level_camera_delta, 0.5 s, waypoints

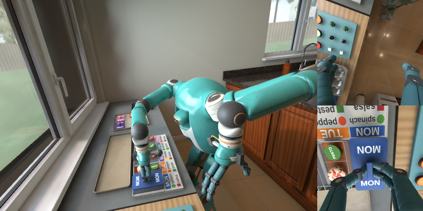R -104 543 554, 1 100 -3, 13 -3 -99, 9, tips 0 -14 145, 12 12 146, -12 12 146. L 180 413 370, 1 100 -2, 92 -1 40, 126, tips 0 83 141, 12 -82 142, -12 -82 142. Base. Camera 604, -3 34 94, 100 9 0

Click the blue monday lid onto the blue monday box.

R500500500500500500520t500486500i500512500m500513500 L500500500t500500501i500499500m500499500 B500500500
